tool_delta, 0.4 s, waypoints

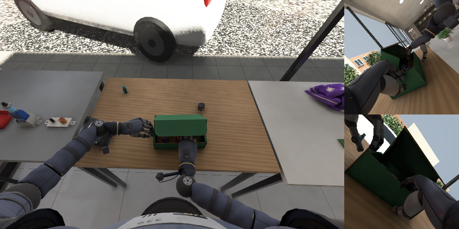R 63 664 296, 17 80 57, -5 -57 82, 55, tips 14 12 125, 21 82 125, 4 82 125, -13 82 121, -28 84 109. L -110 642 337, 58 81 10, -80 59 -13, 7, tips 15 -35 125, 21 -58 125, 4 -57 125, -13 -59 121, -28 -61 109. Base. Head 0 54. Camera 706, 0 81 58, 100 0 0

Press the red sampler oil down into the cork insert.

R509501500500499499501t500500500i500500500m500501500r500500500l500500500 L501499501500500500501t500500500m500498501r500500500 B500500500 E500499
